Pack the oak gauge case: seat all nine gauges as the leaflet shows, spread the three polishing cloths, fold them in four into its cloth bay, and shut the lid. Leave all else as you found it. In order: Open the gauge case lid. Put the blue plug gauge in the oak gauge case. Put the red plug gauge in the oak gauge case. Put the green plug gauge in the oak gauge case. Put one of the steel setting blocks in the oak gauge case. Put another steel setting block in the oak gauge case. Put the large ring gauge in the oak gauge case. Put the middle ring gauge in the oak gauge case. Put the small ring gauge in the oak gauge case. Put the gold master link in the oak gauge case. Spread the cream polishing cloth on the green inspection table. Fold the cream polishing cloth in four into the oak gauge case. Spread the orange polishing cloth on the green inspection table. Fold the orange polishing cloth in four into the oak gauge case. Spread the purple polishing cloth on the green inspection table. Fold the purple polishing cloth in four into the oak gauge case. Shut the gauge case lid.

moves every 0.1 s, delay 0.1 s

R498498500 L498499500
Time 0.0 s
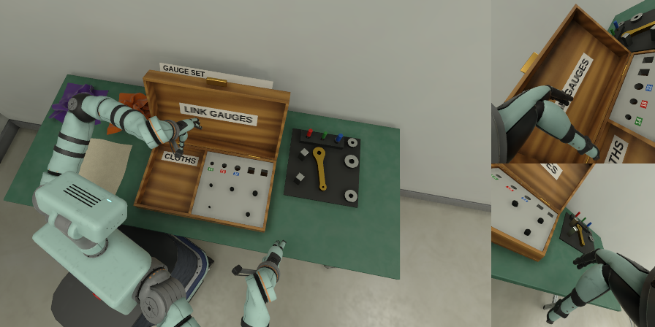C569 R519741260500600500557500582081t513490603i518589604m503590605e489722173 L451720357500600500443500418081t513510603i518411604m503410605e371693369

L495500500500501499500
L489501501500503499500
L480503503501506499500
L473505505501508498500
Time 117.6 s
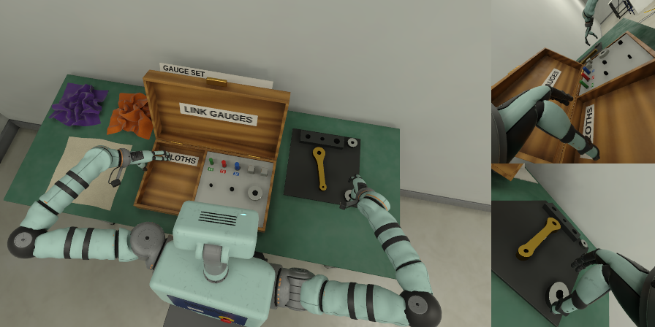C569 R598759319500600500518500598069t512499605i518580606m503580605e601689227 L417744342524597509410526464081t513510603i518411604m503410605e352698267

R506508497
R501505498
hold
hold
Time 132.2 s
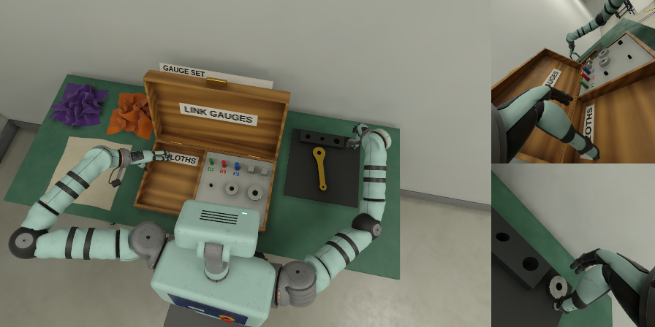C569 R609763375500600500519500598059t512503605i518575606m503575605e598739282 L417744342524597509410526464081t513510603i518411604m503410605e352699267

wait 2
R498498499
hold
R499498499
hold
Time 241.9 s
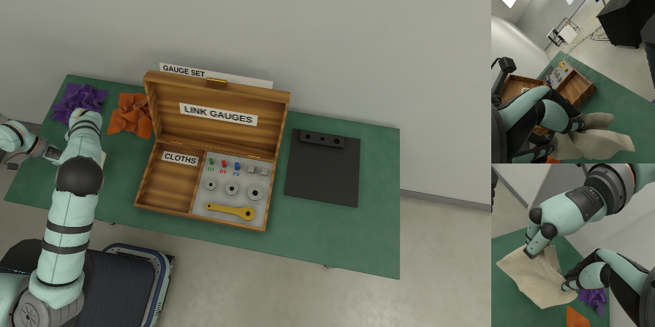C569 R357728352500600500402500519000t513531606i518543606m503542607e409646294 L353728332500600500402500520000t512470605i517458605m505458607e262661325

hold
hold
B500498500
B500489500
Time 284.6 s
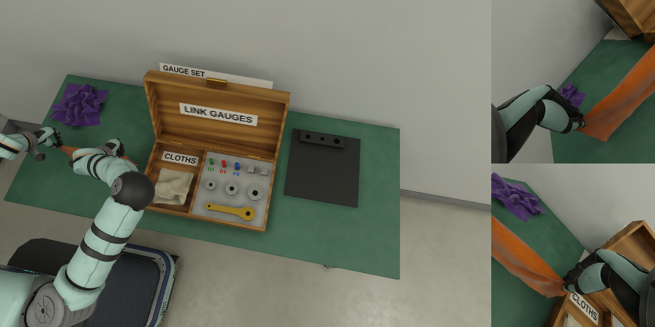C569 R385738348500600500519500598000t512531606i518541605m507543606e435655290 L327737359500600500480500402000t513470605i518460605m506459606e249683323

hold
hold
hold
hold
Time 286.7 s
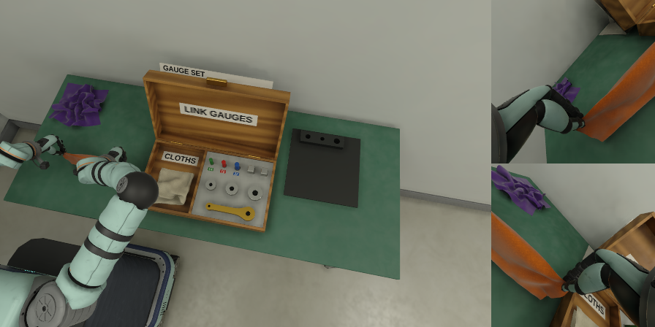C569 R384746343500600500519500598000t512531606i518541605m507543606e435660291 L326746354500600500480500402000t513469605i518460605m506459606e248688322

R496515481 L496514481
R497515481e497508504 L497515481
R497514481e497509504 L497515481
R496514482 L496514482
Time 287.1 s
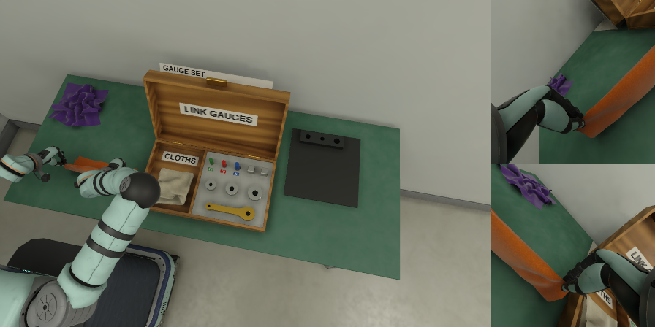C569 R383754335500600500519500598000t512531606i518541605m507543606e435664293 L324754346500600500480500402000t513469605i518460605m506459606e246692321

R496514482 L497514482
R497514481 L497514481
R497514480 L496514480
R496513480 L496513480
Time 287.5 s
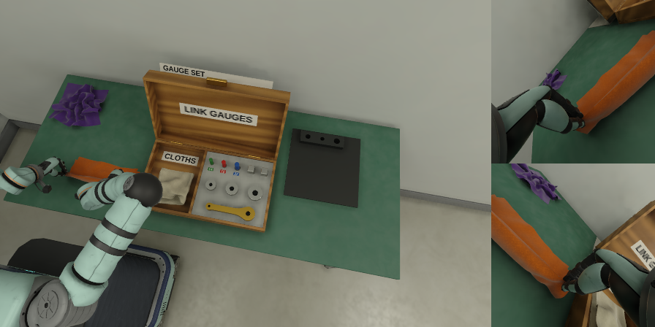C569 R381760327500600500519500598000t512531606i518541605m507543606e435670294 L323760339500600500480500402000t513469605i518460605m506459606e245698320

R496513479 L496512480e500509497
R496512480 L496511480e501509497
R497509483 L497509483e500509497
R498506487 L498507487e500508498
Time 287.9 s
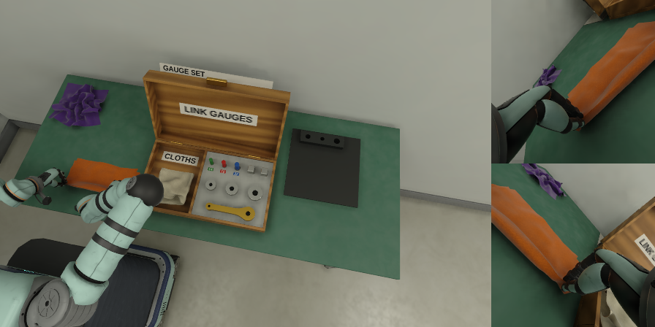C569 R380766319500600500519500598000t512531606i518541605m507543606e434676296 L321766330500600500480500402000t513469605i518460605m506459606e245702318

R499503492 L499504491
R499502495e502508499 L499502495
hold
hold
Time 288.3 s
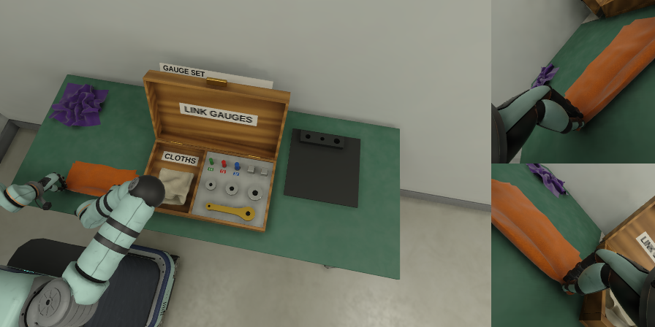C569 R379768316500600500519500598000t512531606i518541605m507543606e434680296 L320768327500600500480500402000t513469605i518460605m506459606e245705318

hold
R500499498 L500498498t502473488
Rt502520491i499492496m497496496 Lt501482492i498508496m498502497
R500498497t501501497i500509500m497508499 L500498497t500500498i500491501m498490500
R500498496t500487499i500519501m498516499 L500499496t500513499i500480500m499481500
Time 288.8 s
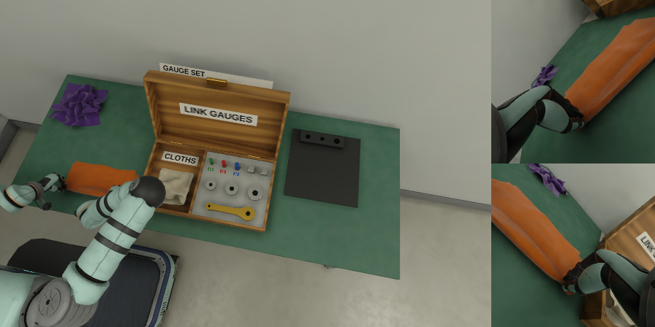C569 R379768315500600500519500598000t512531606i519542605m506544606e434680296 L320768327500600500480500402000t513469605i517458605m505458605e244705317

R499499495t501483499i500521500m498515499 L499499495t500517500i501480500m499484500
R499499495i499516500m499514500 L499498495i500484500m499486500
R499498495t500492500i499507499 L499498495t500507500i500493500m499494500
R499498494t500498500i499502500m500504500e504506498 L499498495t500502500
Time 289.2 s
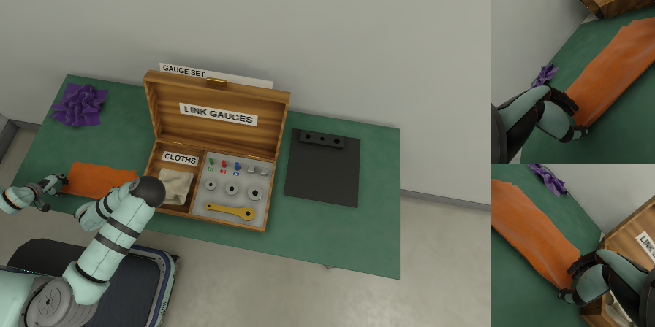C569 R379768314500600500519500598033t513517604i518562605m503561605e434681296 L320768325500600500480500402032t513483604i518438605m503439605e244705317

R499497494m500501500e506510496 L499497495m500499500
R500496496e506507496 L500496495
R500495496 L500494496
R500494496 L500493497
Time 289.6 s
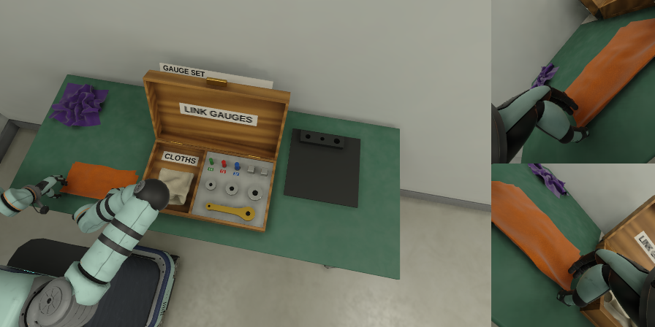C569 R378767312500600500519500598035t513516604i518563605m503563605e436683295 L320767324500600500480500402035t513484604i518437606m503437605e244706317

R499495498
hold
hold
hold
R501492499t500494500i500506500m500506500 L500492498t500505500i500495500m500494500
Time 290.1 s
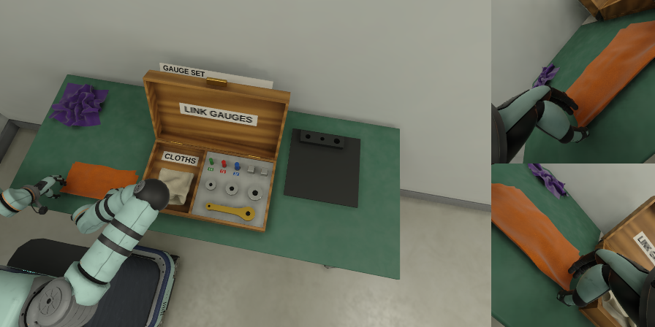C569 R378766312500600500519500598035t513516604i517563605m503563605e436683295 L320766323500600500480500402035t513484604i518437606m503437605e244705317

R500485499t500489500i500511500m500511500 L500487498t500511500i500489500m500489500
R499483500500498500500 L501486499500503500500t500515500i500485500m500485500
R498484502500495500500 L503488499500507500500
R497488506500490500500 L505491499500511500500
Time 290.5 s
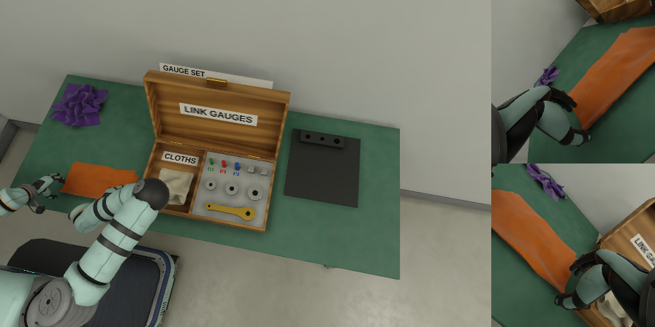C569 R378761312500600500518500598052t513507604i518572606m503572605e437679294 L320762323500600500479500402053t513493605i518427606m503427605e243702318

R495493510500486500500 L506494500500514500500
R495496511500485500500 L507496500500515500500
R495496511500485500500 L507496500500515500500
R495495510500484500500e503491496 L506495499500516500500e496490499
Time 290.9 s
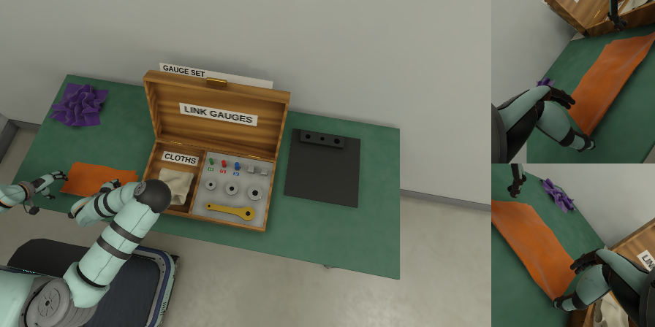C569 R376758316500600500499500600056t513505604i518574605m503574605e440675292 L322760323500600500460500408066t513500604i518422606m503421605e241699317

R495495510500484500500e503490497 L506495499500516500500e496488500
R494496510500484501500e502493497 L506496499500515500500e497489500
R494496511501485501500 L507495499500515499500
R495495511501485500500 L507495499500515499500
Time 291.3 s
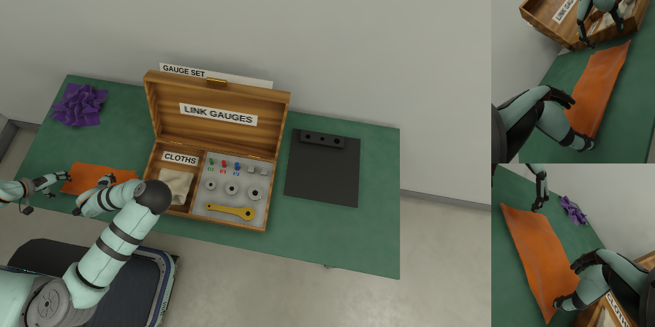C569 R374757321500600500475500597056t513505604i518574605m503574605e441671290 L325758323499600500439500421066t513500604i518422606m503421605e240694317

R495495510500484500500 L506496499500515500500
R495496510500484500500 L506496499500516500500
R495496511500485500500 L506495499500516500500
R495496511500485501500 L506495500500515500500
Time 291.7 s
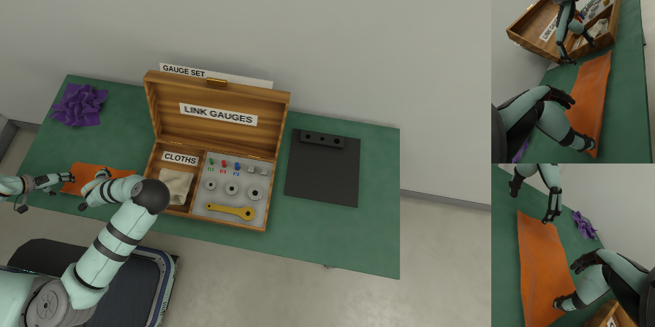C569 R371756326500600500453500588056t513505604i518574605m503574605e440668290 L328757323500600500422500437066t513500604i518422606m503421605e239691317

R495496510500485501500 L507496499499515500500
R493497510500484500500 L509497499500515500500
R492498510500484500500 L511498499500515500500
R490500509500485500500 L512500499500515500500
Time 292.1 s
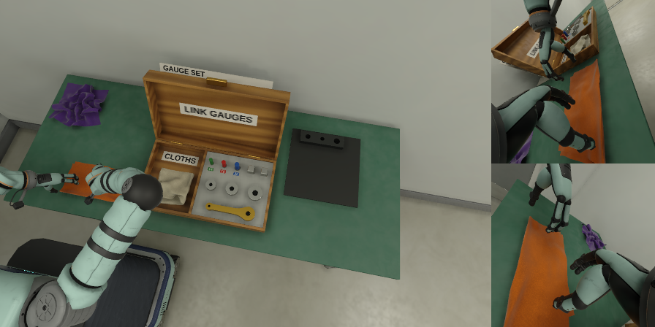C569 R369755331500600500433500574056t513505604i518574605m503574605e436663292 L331756324500600500410500457066t513500604i518422606m503421605e241687318

R488502509500485500500 L515501498500516499500
R487502509500485500500 L516502498500516500500
R486502509500485500500 L516502497500515500500
R487503509501484500500 L516502497500515500500
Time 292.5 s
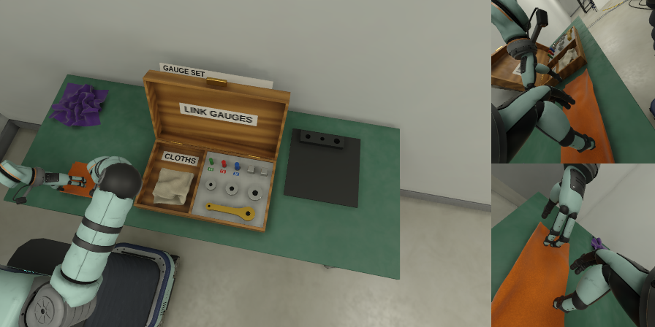C569 R363756336500600500417500556056t513505604i518574605m503574605e424657297 L337757323500600500402500480066t513500604i518422606m503421605e247684322

R487503508501484500500 L516501497500515500500
R487503508500485500500 L517501498500515500500e526487509
R488503508500485500500 L516502498500515500500e526490508
R490502507500488500500 L513501498500513500500
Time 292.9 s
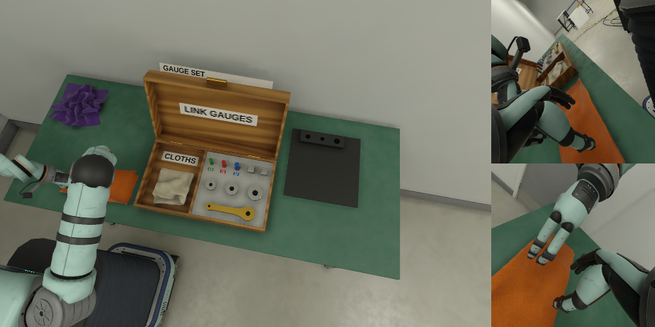C569 R357758340500600500406500535056t513505604i518574605m503574605e408656301 L345758323500600500400500503066t513500604i518422606m503421605e257680326

R492501505500491500500 L510500498500509500500
R495500502500494500500e494507503 L506499498500506500500
R498499500501497500500e501506502 L503499498
R499498499e501503501 L502499498500501500500
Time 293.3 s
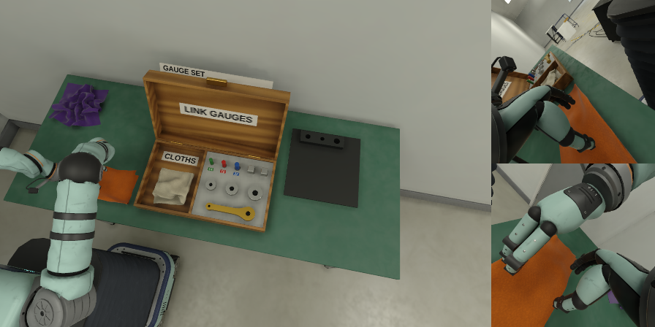C569 R354759343500600499402500520056t513505604i518574605m503574605e401658303 L349759323500600500402500519066t513500604i518422606m503421605e263679328

Re501503501
hold
hold
R500503499 L500503498
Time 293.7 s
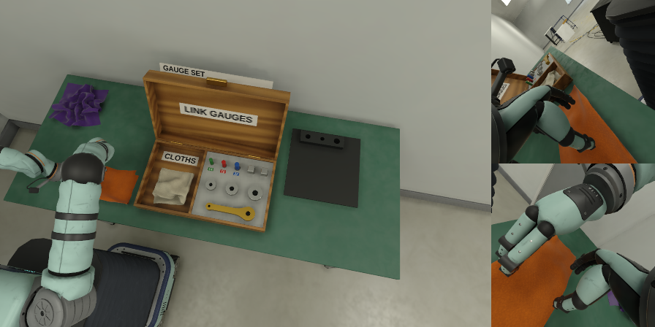C569 R354759343500600500402500519056t513505604i518574605m503574605e402659303 L349759322500600500402500519066t513500604i518422606m503421605e263680328

R501510498 L500510496
R501516497 L500516495
R501520497 L500520495
R500520498 L500520496
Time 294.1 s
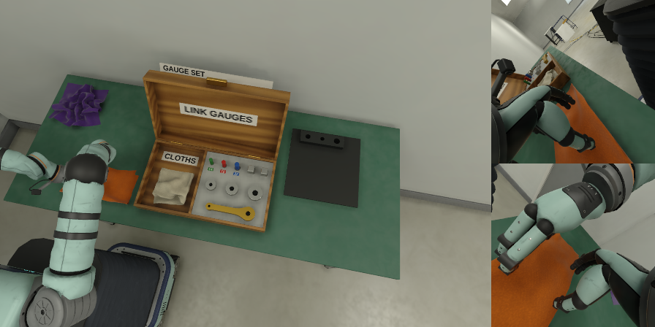C569 R354764343500600500402500520056t513505604i518574605m503574605e403663304 L349764322500600500402500519066t513500604i518422606m503421605e264683328

R500517499500500500500 L500517497
R500511498 L500512497e505507500
R500506498 L500506498501500500500
hold
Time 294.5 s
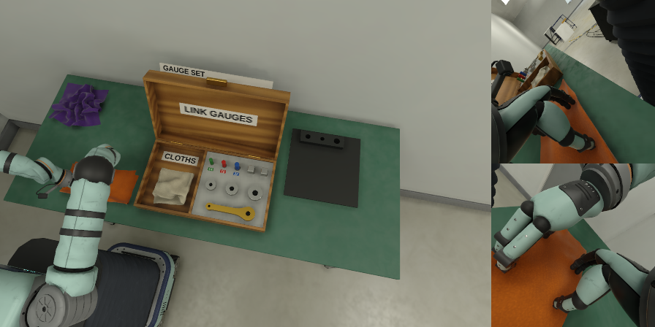C569 R354772343500600500402500520056t513505604i518574605m503574605e403669305 L349772321500600499402500519066t513500604i518422606m503421605e266688328

L500500498
hold
hold
R500499499t500504500i500498500m500497500 L500499499t500497500i500502500m500503500
R500500499t500506500i500496500m500495500 L501500499t500494500i500504500m500505500
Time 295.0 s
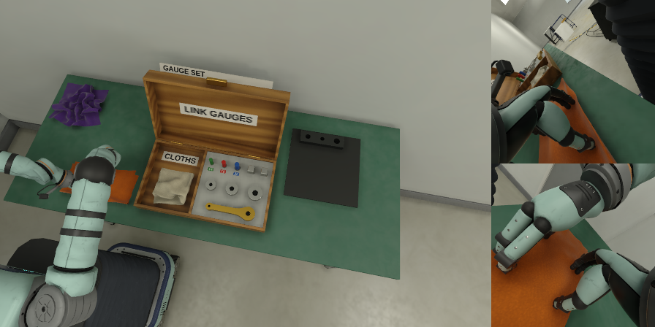C569 R354773343500600500402500520056t513505604i518574605m503574605e403670305 L349772321500600500402500519066t513500604i518422606m503421605e266688328

Rt500506500i500496500
R501499499t500505500i500495500m500495500 L500499498t500494500i500504500m500505500
Rt500505500i500495500m500495500 Lt500495500i500504500m500505500
Ri500495500m500495500 Lt500495500i500504500m500505500
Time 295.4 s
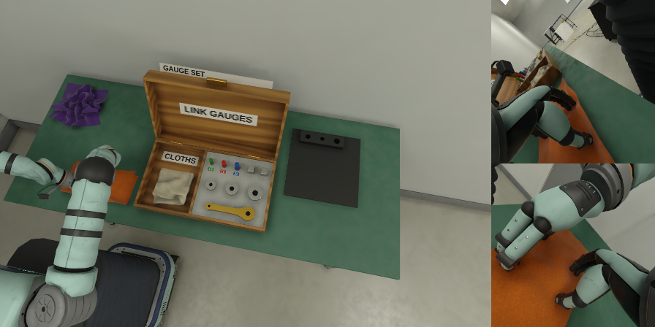C569 R354773343500600500402500520045t513511604i517569605m503568605e403671305 L349773321500600500402500519055t513494604i518426606m503426605e266689328

Rt500504500i500495500m500495500 Lt500495500i500504500m500505500
Rt500504500i500495500m500495500 Lt500495500i500504500m500505500
Rt500504500i500495500m500496500 Lt500496500i500505500m500505500
Rt500504500i500494500m500496500 Lt500496500i500505500m500505500
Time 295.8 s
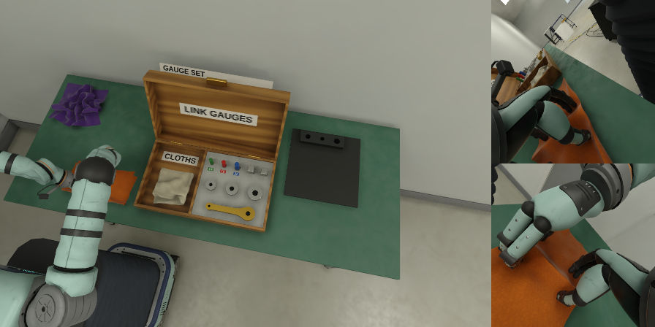C569 R354773343500600500402500520035t513516604i517563606m503562605e403671305 L349773321500600500402500519044t513488604i518431605m503432605e266689328

Rt500504500i500494500m500496500 Lt500496500i500505500m500505500
Rt500504500i500494500m500496500 Li500505500m500505500
Rt500504500i500494500m500496500 Lt500496500i500505500m500505500
Rt500504500i500494500m500496500 Lt500496500i500505500m500505500
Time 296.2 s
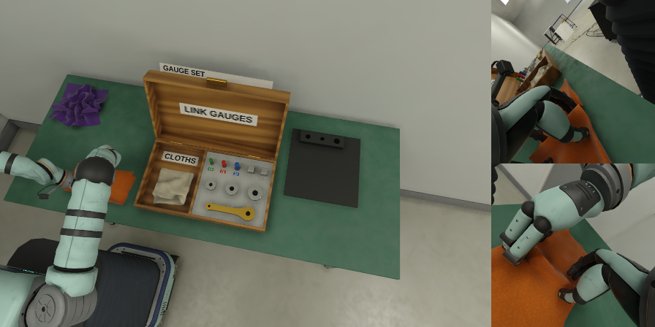C569 R354773343500600500402500520025t513520604i517557606m503558605e403671305 L349773321500600500402500519035t513484604i518436606m503438605e266689328

Rt499504500i500494500m500496501 Lt500496500i500506500m500505500
Rt499505500i500493500m500496501 Lt500496500i500506500m500505500
Ri500493499m500495500 Lt500496500i500506500m500505500
Rt500505500i500493500m500494500 Lt500496500i500506500m500505500
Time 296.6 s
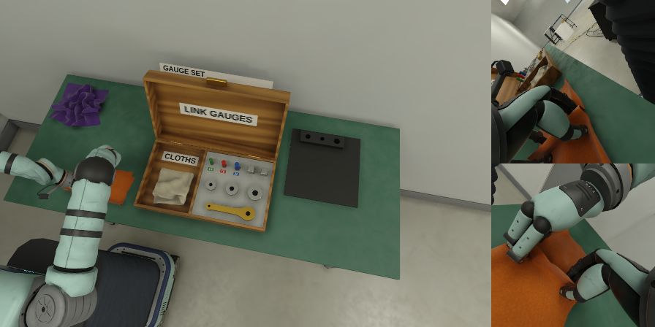C569 R354773343500600500402500520015t513524605i517551606m504553606e403671305 L349773321500600500402500519024t513480604i518443606m503443605e266689328

Rt500505500i500493500m500494500 Lt500496500i500506500m500505500
Rt500505500i500494500m500495500 Lt500496500i500506500m500505500
Rt500506500i500492498m500494500 Lt500496500i500506500m500505500
Rt500506500m500494500 Lt500495500i500506500m500505500
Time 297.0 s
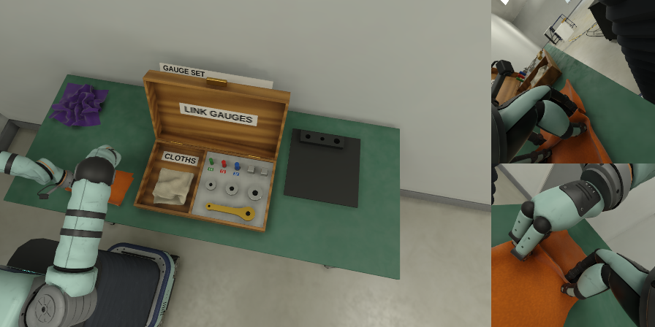C569 R354773343500600500402500520005t513528605i518544606m504546606e403671305 L349773321500600500402500519014t513476605i518449606m503449605e266689328

Rt500504499m500494499 Lt500495500i500507500m500505500
Rt500504499i500497499 Lt500495500i500507500m500506500
Rt501513496i499491497m500496498 Lt500494499i500508498m500506499
Rt502522492i498487494m501494496 Lt500493499i500507498m500506499
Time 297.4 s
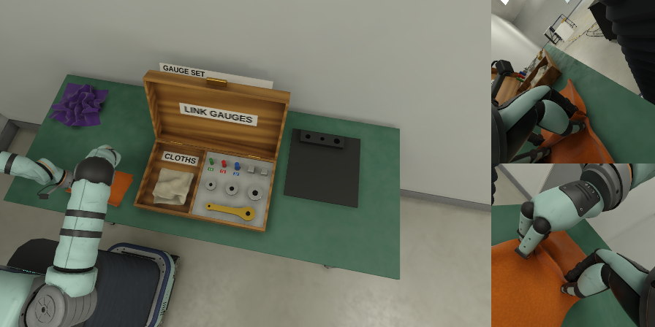C569 R354772343500600500402500520002t513528606i518542606m503542606e403670305 L349773321500600500402500519005t513473605i518456606m503454606e266689328

Rt503527489i497483492m501492496 Lt500493499m500506499
Ri497484492 Lt500498500m500506500
Ri496485493m500493496 Lt501489497i499506498m501504498
Lt502480493i498512495m501507496
Lt503472489i498516493m501509495
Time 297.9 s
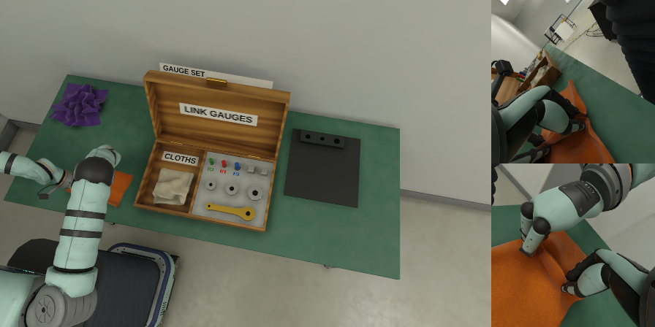C569 R354772342500600500402500520000t513529605i518541605m504541605e403670305 L349772321500600500402500520001t512473606i518459605m503458607e266688328

Ri498484492
hold
Lm502509495
Li498516492
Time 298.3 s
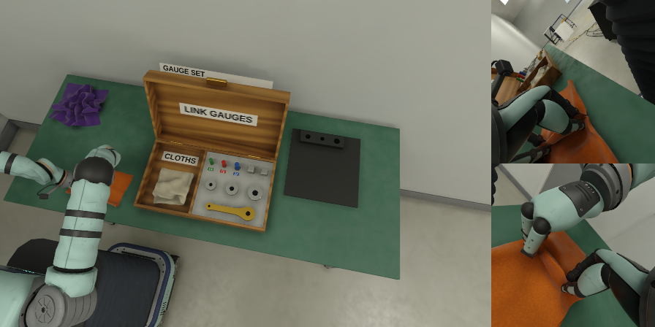C569 R354772342500600500402500520000t513529605i518541605m504541605e403670305 L349772321500600500402500520000t512471605i517459605m502458606e266688328

hold
R500497499 L500496499
R500492499 L500492499
R500486500t503526489 L500486498
R501481499 L501481498
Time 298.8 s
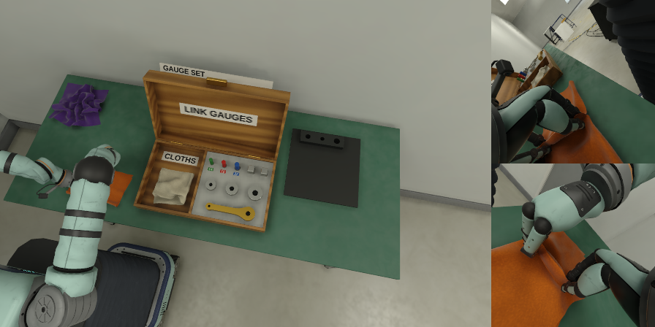C569 R354771343500600500402500520000t513529605i518541605m504541605e403669305 L349771321500600500402500520000t512471605i518459605m503458606e266687328

R501475499 L501475499
R501471499 L501471498
R502470501 L502470500
R504470503e500481494 L504471503
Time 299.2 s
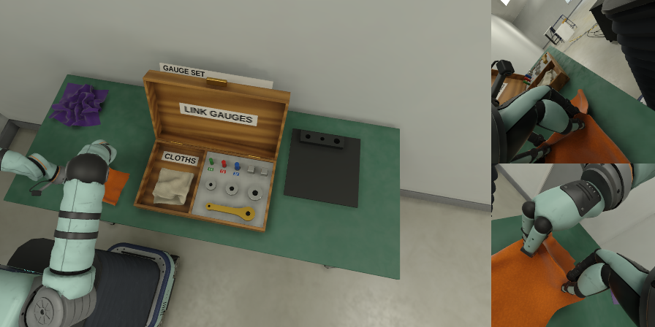C569 R354761343500600500402500520000t513529605i518541605m504541605e403660303 L350761321500600500402500519000t512471605i518459605m503458606e264680328

R507471506e504486495 L507472506
R509473508e508488494 L510472507
R511473509e509491495 L511473508
R511473509e509493496 L511473509
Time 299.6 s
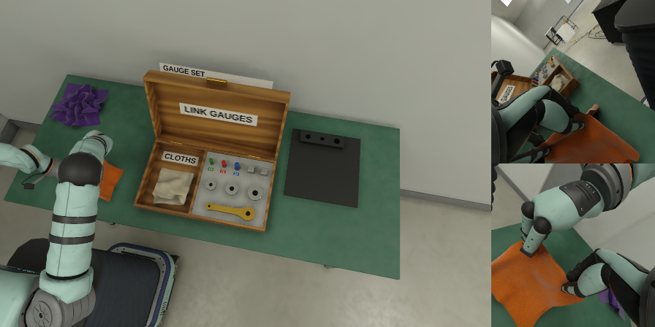C569 R357749346500600500402500520000t513529605i518541605m504541605e405652300 L352749324500600500402500520000t512471605i518459605m503458606e264673327

R510473509e510493495 L510473509
R510472509e511494495 L510473509
R510473509e511497496 L510473509
R510474509e511499497 L510474509
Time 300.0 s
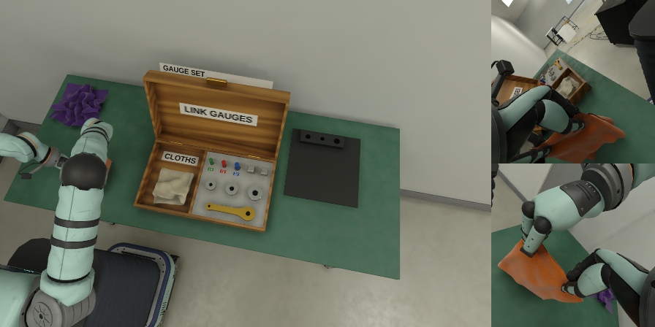C569 R361737350500600500402500520000t513529605i518541605m504541605e410648297 L357737329500600500402500520000t512471605i518459605m503458606e266669327

R508478508e508500498 L508478508
R507483506e504500499 L506483505
R504489503 L504489502
R502493501 L502493501
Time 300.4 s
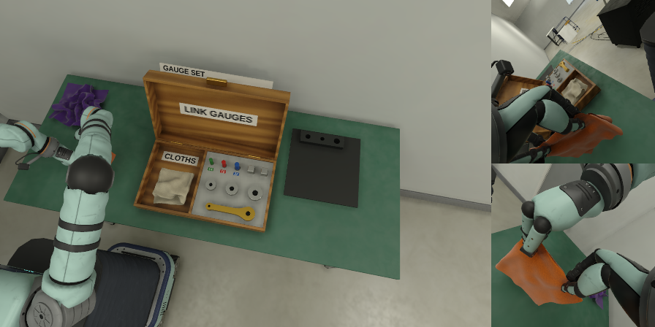C569 R365728354500600500402500520000t513529605i518541605m504541605e414646295 L360728332500600500402500519000t512471605i518459605m503458606e269666327

hold
R500498499 L500498499
hold
hold
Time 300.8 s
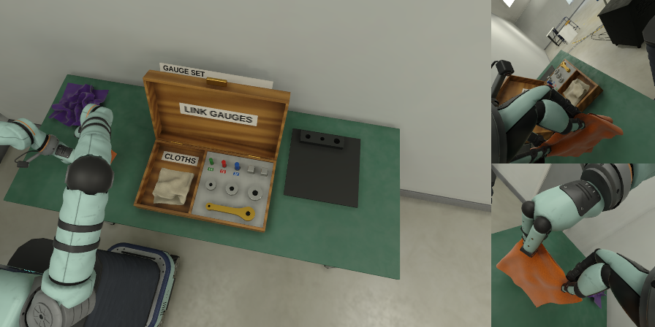C569 R365727355500600500402500520000t513529605i518541605m504541605e414646295 L361727333500600500402500520000t512471605i518459605m503458606e269665327

hold
hold
hold
hold
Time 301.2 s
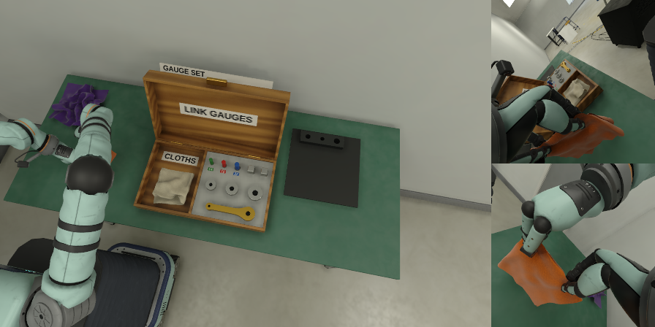C569 R365727355500600500402500520000t513529605i518541605m504541605e414646295 L361727333500600500402500520000t512471605i518459605m503458606e269665327

hold
hold
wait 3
B502495500
B505485500
